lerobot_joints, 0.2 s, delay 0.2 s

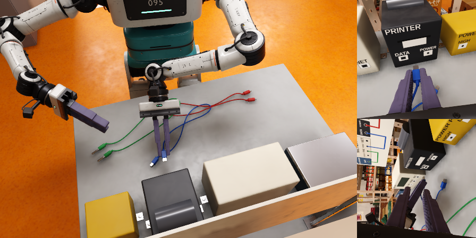R joints 20 75 -25 114 -52 37 32, 490 -197 979, 47 81 -34, -17 -30 -94, 26. L joints 86 8 -107 104 28 -86 -69, 551 -23 884, 81 0 -58, 4 -100 6, 15. Torso joints 320. Base. Camera 945 11 1650, -56 3 -83, 10 99 -3
{"right_j1.pos": 19.7, "right_j2.pos": 74.7, "right_j3.pos": -25.3, "right_j4.pos": 113.9, "right_j5.pos": -52.4, "right_j6.pos": 36.6, "right_j7.pos": 32.2, "right_grip.pos": 20, "left_j1.pos": 86.3, "left_j2.pos": 8.2, "left_j3.pos": -106.7, "left_j4.pos": 103.9, "left_j5.pos": 28.0, "left_j6.pos": -86.5, "left_j7.pos": -69.0, "left_grip.pos": 12, "t1.pos": 319.9, "forward.pos": 0.0, "left.pos": 0.0, "turn_left.pos": 0.0}

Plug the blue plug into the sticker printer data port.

{"right_j1.pos": 19.6, "right_j2.pos": 74.7, "right_j3.pos": -25.3, "right_j4.pos": 113.9, "right_j5.pos": -52.3, "right_j6.pos": 36.6, "right_j7.pos": 32.1, "right_grip.pos": 20, "left_j1.pos": 82.8, "left_j2.pos": 4.9, "left_j3.pos": -109.4, "left_j4.pos": 92.6, "left_j5.pos": 26.8, "left_j6.pos": -87.2, "left_j7.pos": -68.4, "left_grip.pos": 0, "t1.pos": 320.0, "forward.pos": -0.1, "left.pos": 0.0, "turn_left.pos": 0.0}
